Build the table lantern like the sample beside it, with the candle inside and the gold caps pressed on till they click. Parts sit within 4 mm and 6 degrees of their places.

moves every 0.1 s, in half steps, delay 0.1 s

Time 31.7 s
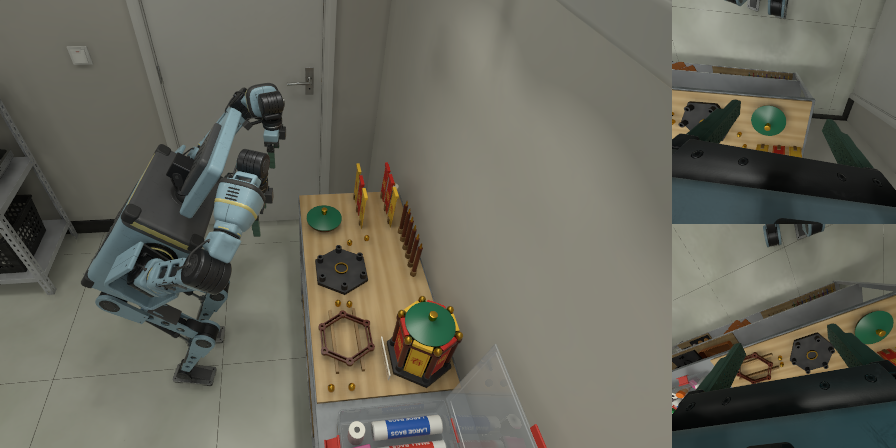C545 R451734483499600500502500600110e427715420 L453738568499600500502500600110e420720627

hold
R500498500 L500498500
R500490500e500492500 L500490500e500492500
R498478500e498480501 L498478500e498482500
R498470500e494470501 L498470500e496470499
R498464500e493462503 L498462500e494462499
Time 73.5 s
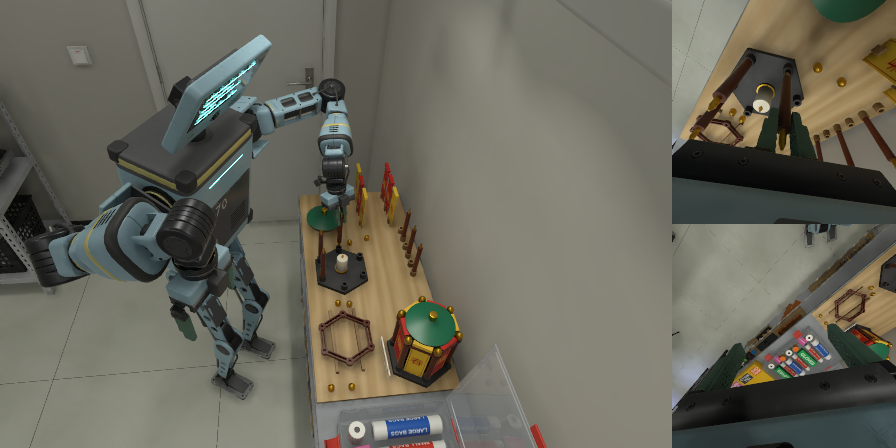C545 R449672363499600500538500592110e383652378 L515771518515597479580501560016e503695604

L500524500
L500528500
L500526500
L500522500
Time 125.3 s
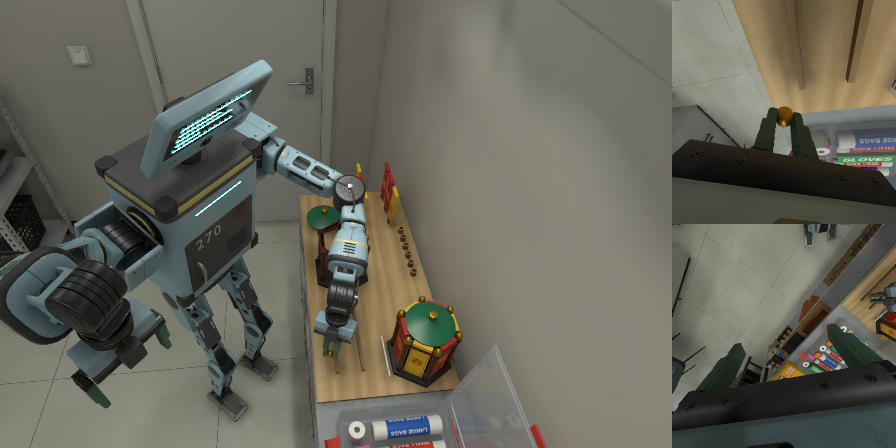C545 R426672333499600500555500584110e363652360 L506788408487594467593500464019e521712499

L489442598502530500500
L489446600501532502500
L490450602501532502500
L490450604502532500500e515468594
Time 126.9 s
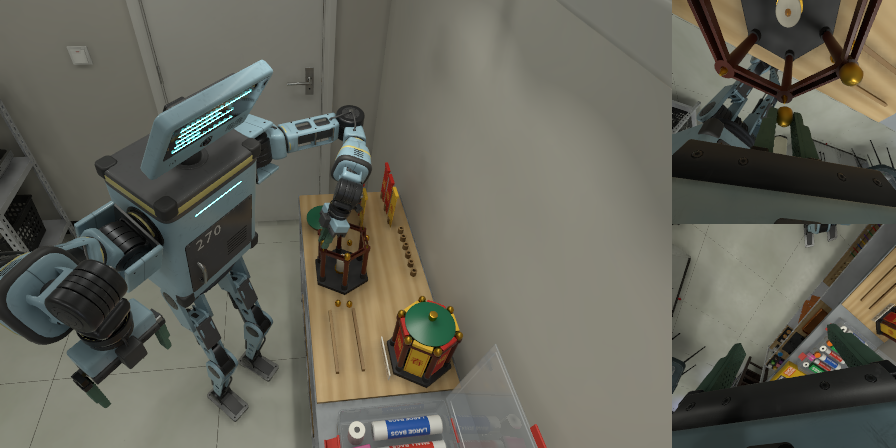C545 R426672333499600500555500584110e363652360 L499761485467594487538500407019e519700569

hold
hold
L500504500
L500510500
L500516500
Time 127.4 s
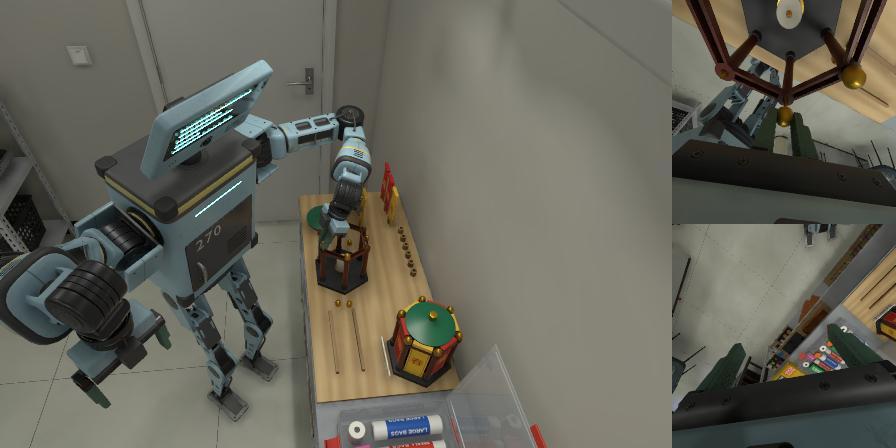C545 R425672333499600500555500584110e363652360 L499762485467594487538500407019e519700569

L500518500
L500518500
L500516500
L500520500e501500494
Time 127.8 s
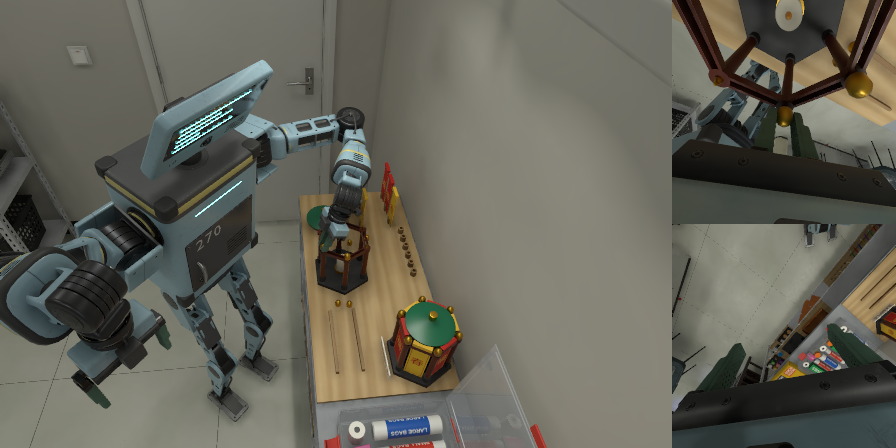C545 R426672333499600500555500584110e363652360 L499766485467594487538501407019e519701568

L500522500
L500528500
L500534502
L500530502500502498500
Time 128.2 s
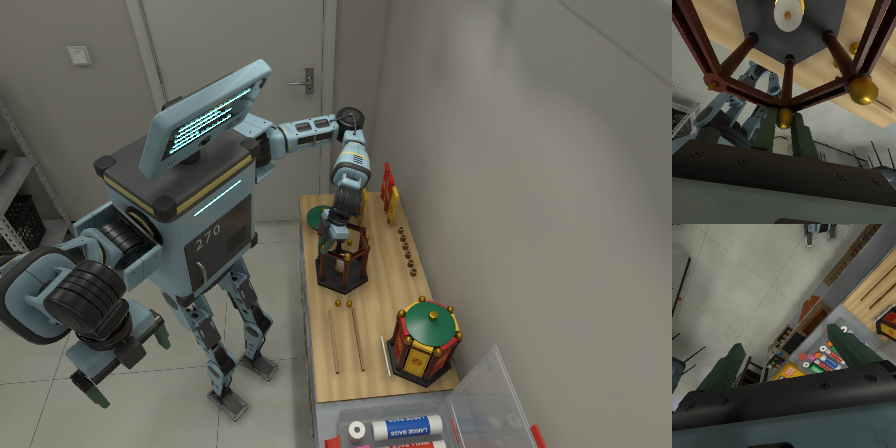C545 R425672333499600500555500584110e362652360 L499768485467594487538500408020e519701568

hold
hold
hold
L500518502
L500506502
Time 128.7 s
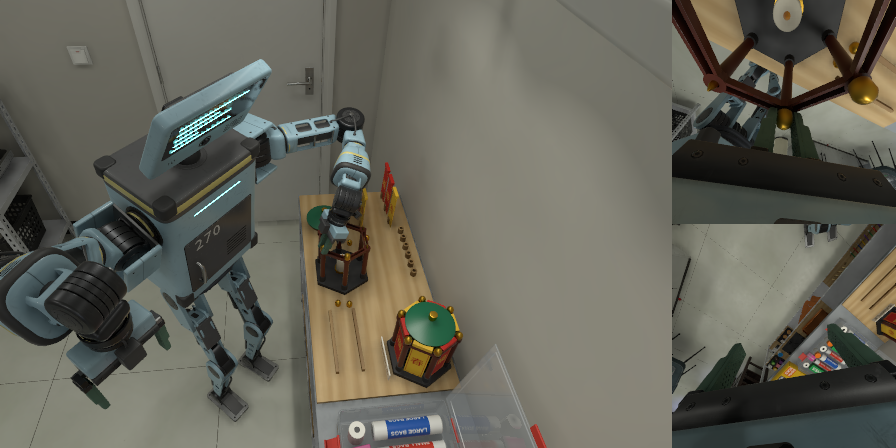C545 R425672333499600500555500584110e363652360 L499768485467594487537500407020e519702568

L500500502
L500494502
L500492500
hold
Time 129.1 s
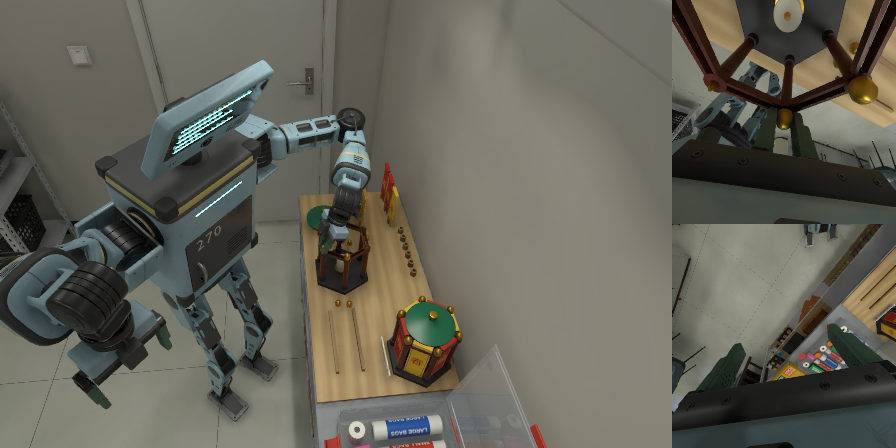C545 R426672333499600500555500584110e363652360 L499768485468594487537500407019e519702568

hold
hold
L500504500
L500508500500500500518
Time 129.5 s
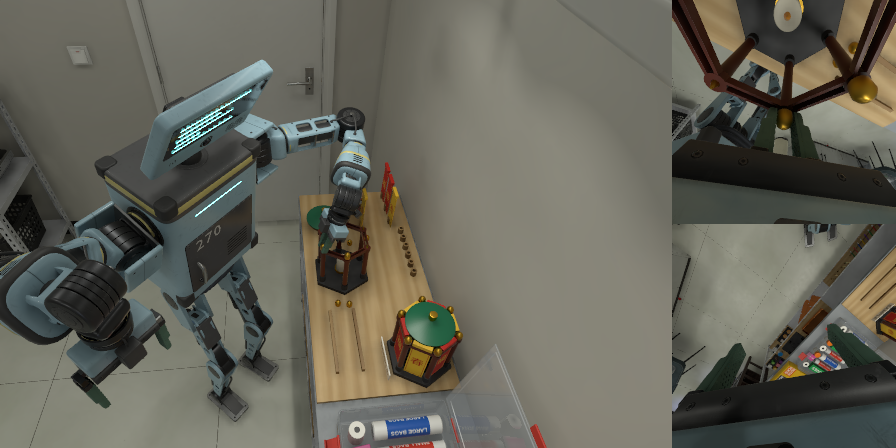C545 R425671333499600500555500584110e362652360 L499767485468594487537500407019e519701568

hold
hold
L500502502
L500500502
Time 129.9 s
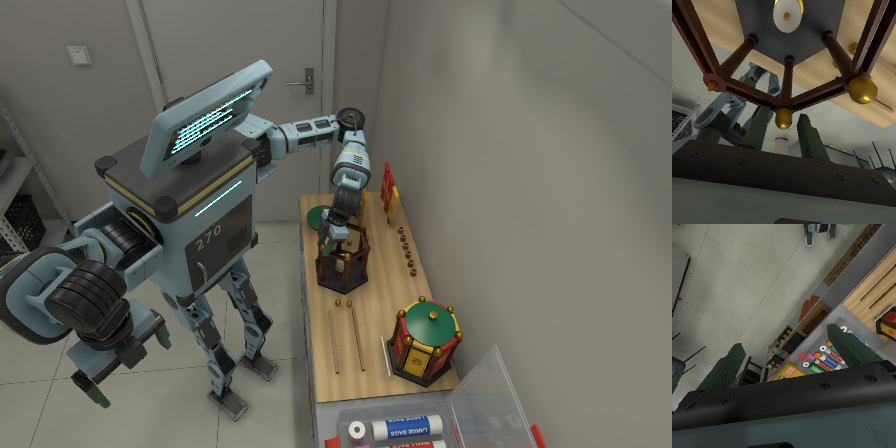C545 R425672333499600500555500584110e362652360 L499768485468594487537500407037e519702568

L500484500
L500464498
L500450498
L503448497
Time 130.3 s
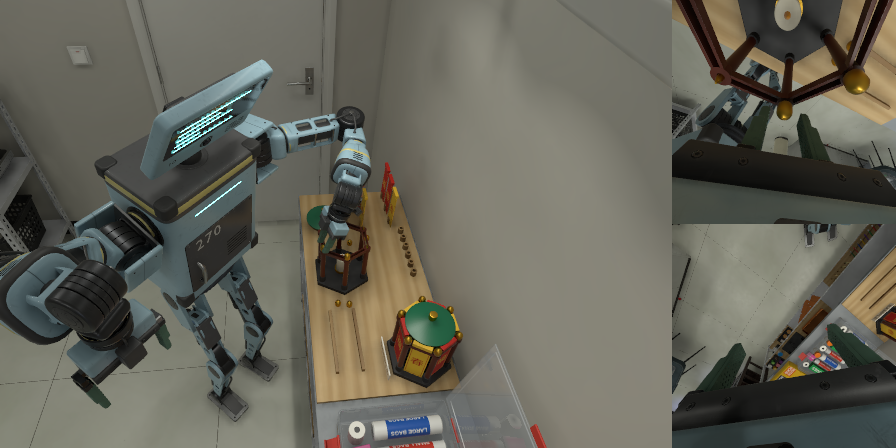C545 R425672333499600500555500584110e362652360 L499763485468594487537500407037e519701568

L510462482500502502500
L518482465500506502500e517486461
L519504453501516504500
L518520449501526506500
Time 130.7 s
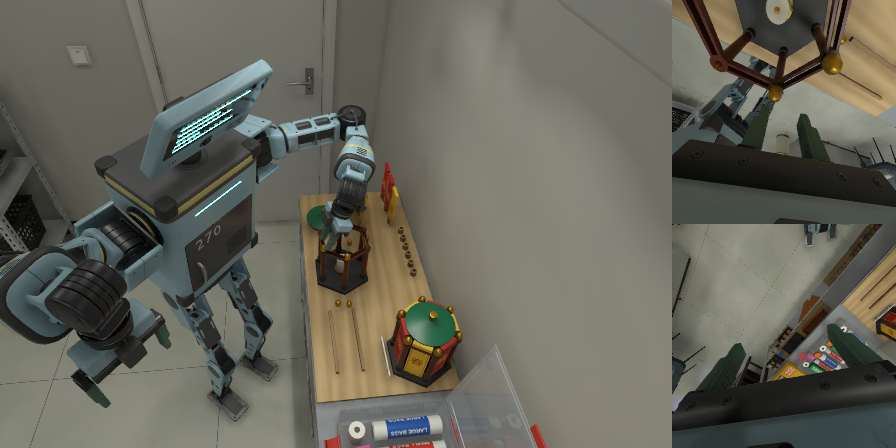C545 R426672333499600500555500584110e363652360 L502757478466593489532501405037e522697561

L516534442500532508500
L516542440500534508500
L522554441500536508500
L530564450501536506500
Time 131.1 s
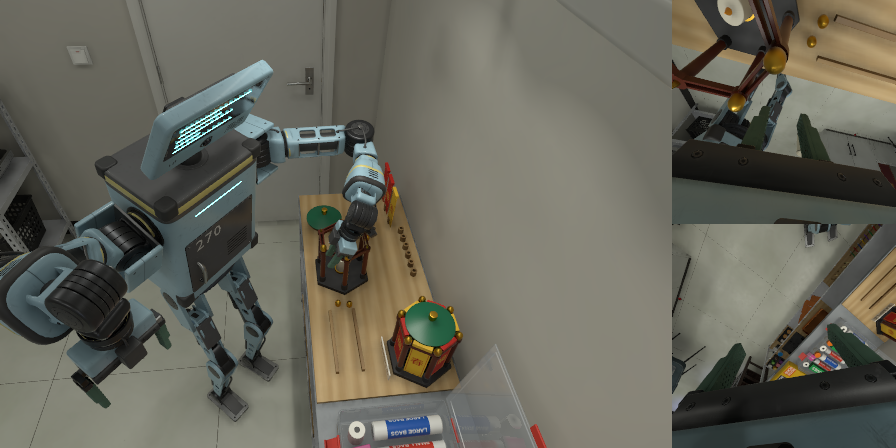C545 R425672333499600500555500584110e363652360 L505764467459591498510502401037e526700548

L540574462499534506500e506536423
L547580476498534508500e500538432
L551586492500534508500e495544441
L549588501501532506500e492548447
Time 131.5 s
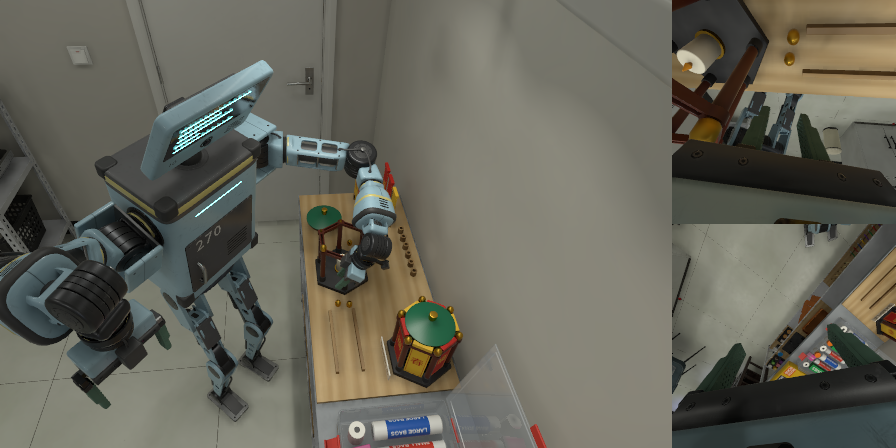C545 R425672333499600500555500584110e363652360 L514780460454588509484501401037e527709531

L539588507499528504500e490548455
L529578507499524504500
L517558506500518502500
L505538503500512502500
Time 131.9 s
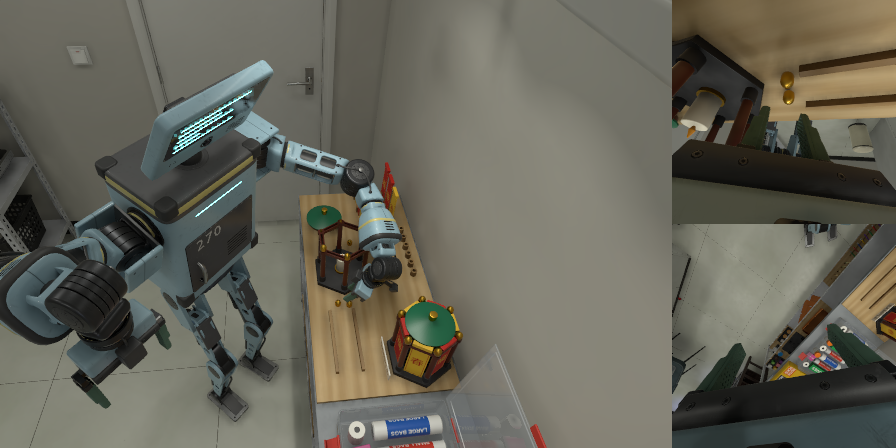C545 R425671333499600500555500584110e362652360 L522798461453586518465500406037e525719520

L501518502500506500500
hold
hold
L502512500
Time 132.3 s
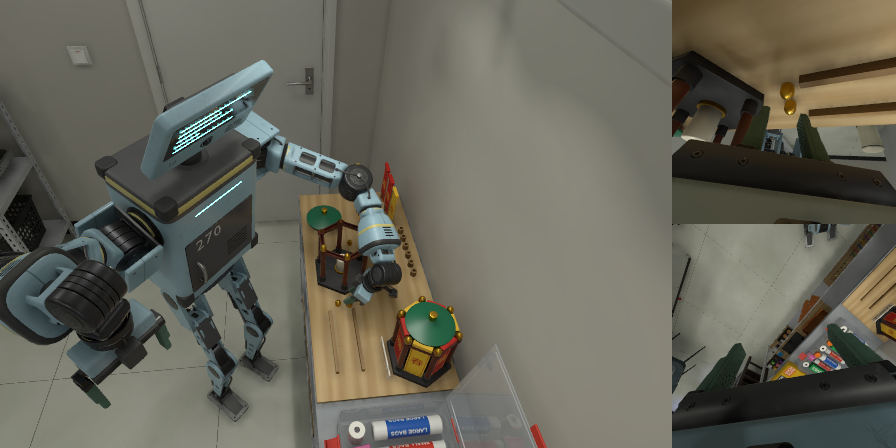C545 R425672333499600500555500584110e363652360 L522801461454586520461500408037e524722517

L502526500
L500538500
L500540498
L500532498
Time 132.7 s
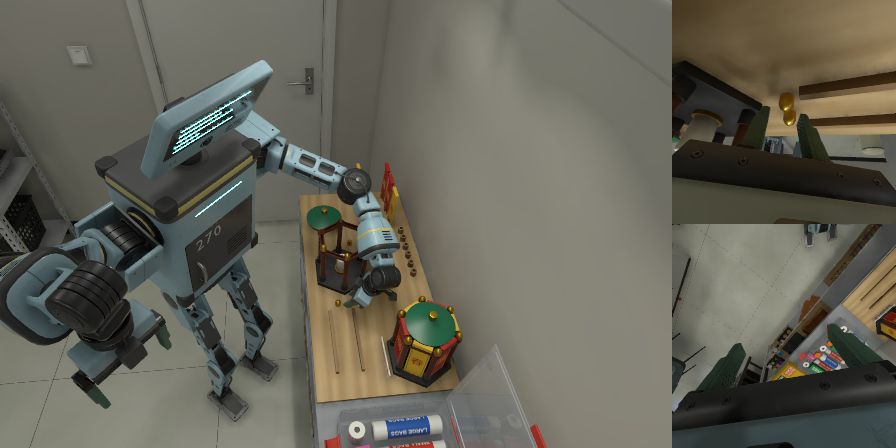C545 R426672333499600500555500584110e363652360 L522808461454586520461500408037e523726515

L500522500
L500510500
L500504500
L500502500
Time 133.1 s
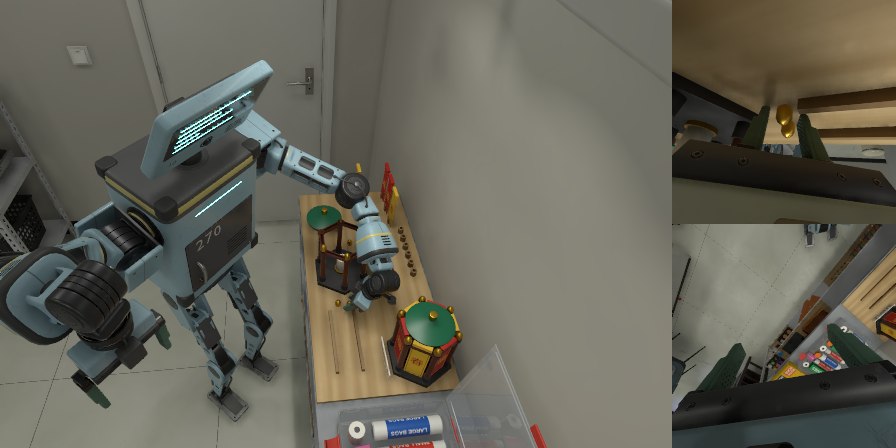C545 R425672333499600500555500584110e363652360 L522811461454586520461500408037e522728514

L500502500500500500463
L500500500
hold
hold
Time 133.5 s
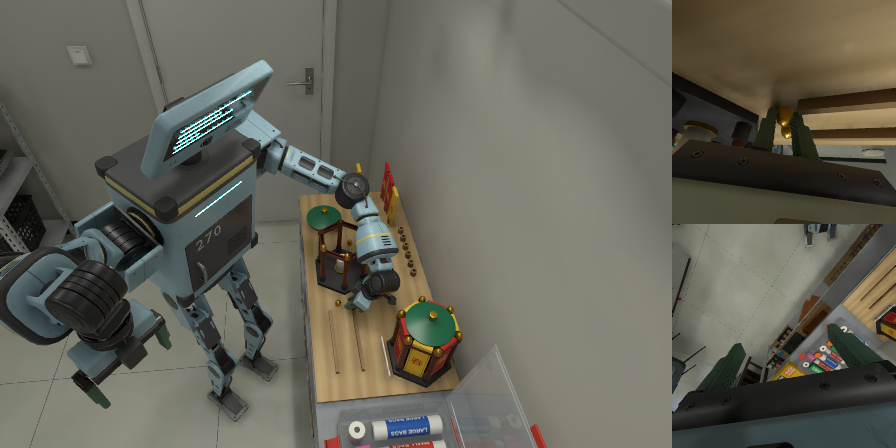C545 R426672333499600500555500584110e363652360 L522811461454586520461500408020e522728514

L500488500500498500500
L500466502500494500500e510474517
L505440505500484500500e518460535
L511418515500476500500e520452554
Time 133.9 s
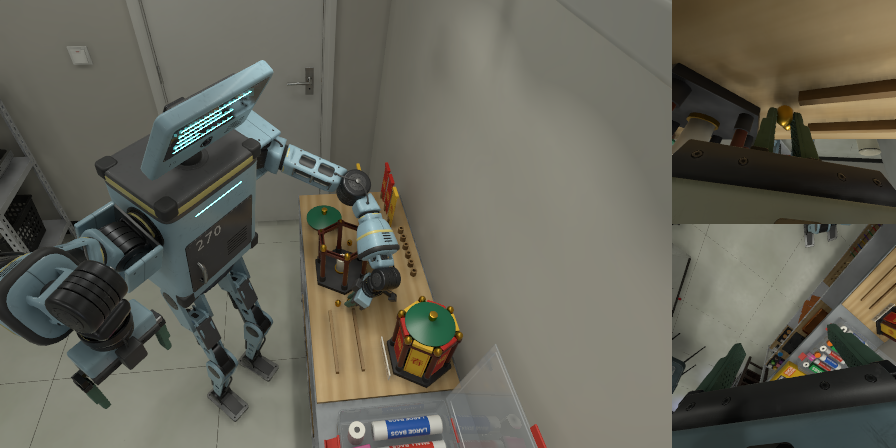C545 R426672333499600500555500584110e363652360 L522806461453587518464500407020e523726516

L519406523500472502500e518450564
L530400528500472502500e514448565
L538406531500472502500e509452558
L546410533500472500500
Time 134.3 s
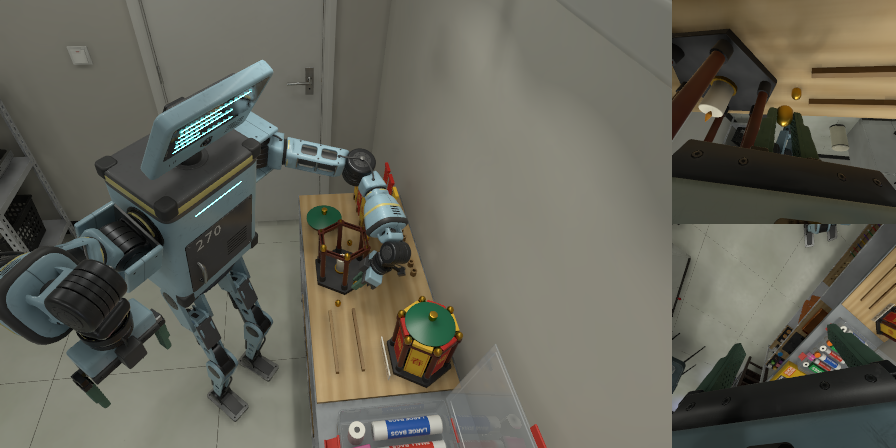C545 R426672333499600500555500584110e363652360 L529784468450586506487500401020e527712532

L549412536500474500500
L545416544502472500500
L535420551502470500500
L516428561500466500500e487466583
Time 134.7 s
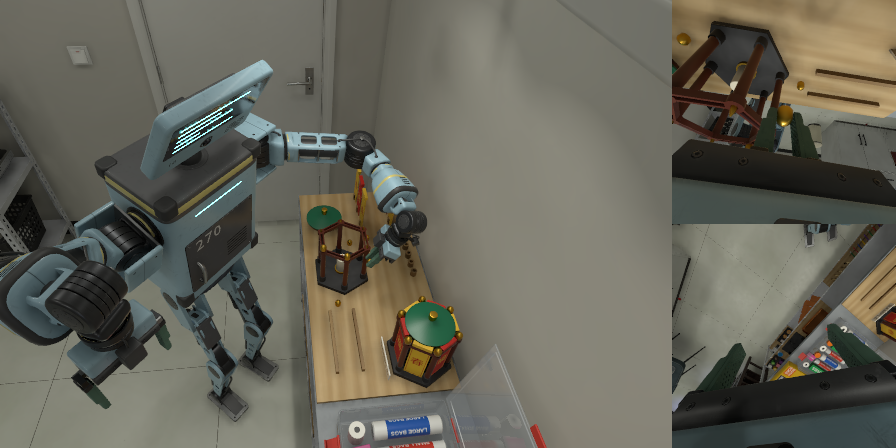C545 R426672333499600500555500584110e363652360 L538767475450587497506500400020e527706541

L497452563500464500500e478474592
L481480555500466502500e474490586
L479502536500472502500
L486514517500480502500
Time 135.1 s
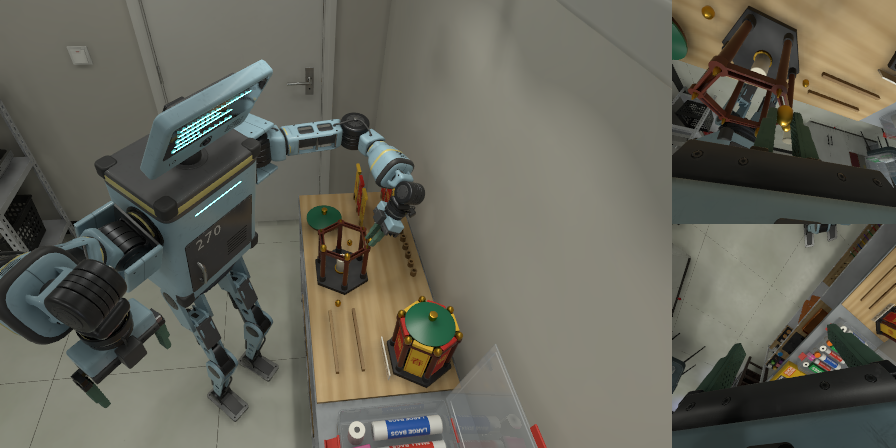C545 R425671333499600500555500584110e362652360 L536759488452587485531500405020e523701559

L495514505500490500500
hold
hold
hold
L500504500
